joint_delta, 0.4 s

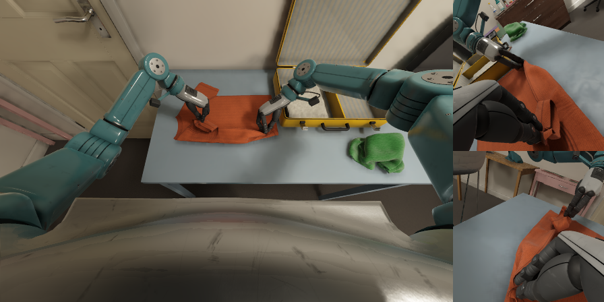R joints 81 30 -104 62 134 -69 -70, 454 -154 41, -40 -2 -91, -4 100 -1, 0, tips 12 40 125, 22 50 126, 3 53 127. L joints 46 20 -34 81 70 -88 -53, 487 106 67, -9 -1 -100, -4 100 0, 0, tips 15 -44 125, 23 -52 126, 7 -45 124. Torso joints 303. Base. Head 1 66. Camera 130 1 554, 41 0 -91, 1 -100 0

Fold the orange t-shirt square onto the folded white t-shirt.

R533620483752403663566500t505519494i498490496m502492496 L425562516723479501595500t505465483i495523488m498507496 B500500500
